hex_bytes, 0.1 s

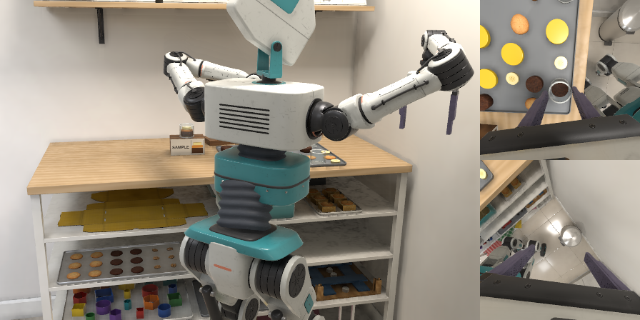R 570 326 1556, 0 100 0, 84 0 -55, 128. L 58 493 1892, 0 100 -1, 39 -1 -92, 62. Base. Camera 560, 0 27 96, 100 -1 0

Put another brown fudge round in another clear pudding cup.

8008008008008008000008187C07D38008007B984B800800800
